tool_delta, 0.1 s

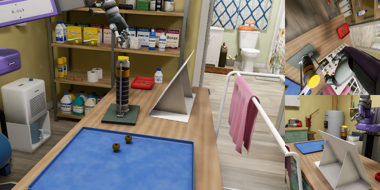R -91 180 1176, 35 72 -59, 21 56 80, 26, tips 15 17 122, 15 79 123, 6 36 87, -8 32 78, -18 32 71. Base. Camera 503, 2 34 94, 100 -5 0

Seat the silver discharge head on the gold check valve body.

R508509501511488488501t500500500i500501500m500500499r500499499l501500500 B500500500
